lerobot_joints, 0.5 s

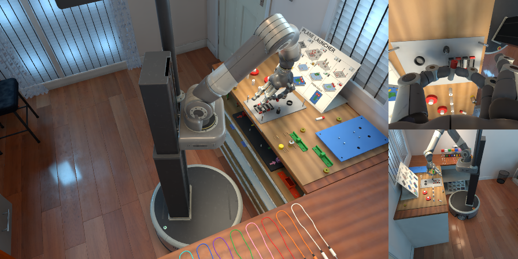R joints 6 37 47 115 -50 57 -150, 449 255 908, -7 -3 -100, -96 -28 8, 9, tips 0 -19 158, 30 100 174, 0 14 160, -30 111 168. Torso joints 758. Base. Camera 85 -848 1955, -5 65 -76, 100 1 -5
{"j1.pos": 6.0, "j2.pos": 36.7, "j3.pos": 47.4, "j4.pos": 114.6, "j5.pos": -49.5, "j6.pos": 57.0, "j7.pos": -150.4, "grip.pos": 6, "thumb_x.pos": 0.0, "thumb_y.pos": -18.5, "thumb_z.pos": 157.7, "index_x.pos": 30.3, "index_y.pos": 100.2, "index_z.pos": 173.7, "middle_x.pos": 0.0, "middle_y.pos": 13.6, "middle_z.pos": 160.0, "ring_x.pos": -30.3, "ring_y.pos": 110.7, "ring_z.pos": 168.5, "t1.pos": 757.5, "forward.pos": 0.0, "left.pos": 0.0, "turn_left.pos": 0.0}

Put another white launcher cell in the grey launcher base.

{"j1.pos": -1.0, "j2.pos": 42.2, "j3.pos": 44.3, "j4.pos": 116.8, "j5.pos": -54.0, "j6.pos": 51.4, "j7.pos": -144.7, "grip.pos": 0, "thumb_x.pos": 0.0, "thumb_y.pos": -15.7, "thumb_z.pos": 156.5, "index_x.pos": 30.3, "index_y.pos": 100.3, "index_z.pos": 173.7, "middle_x.pos": 0.0, "middle_y.pos": 8.8, "middle_z.pos": 157.9, "ring_x.pos": -30.3, "ring_y.pos": 111.0, "ring_z.pos": 168.4, "t1.pos": 757.6, "forward.pos": 0.0, "left.pos": 0.0, "turn_left.pos": 0.0}
